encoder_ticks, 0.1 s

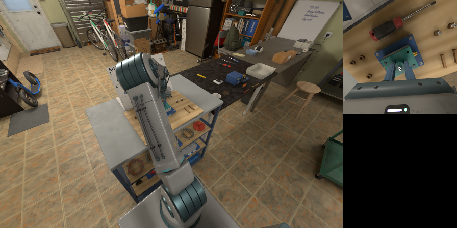R joints 3 38 -36 92 26 58 -24, 546 -252 78, 0 0 -100, -38 -92 0, 24. Torso joints 528. Base. Camera -12 100 643, 56 -43 -70, -61 -79 0
2078,2482,1637,3099,2338,2704,1772,24,528,0,0,2048

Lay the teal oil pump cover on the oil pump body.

2078,2482,1637,3099,2338,2704,1772,37,528,0,0,2048
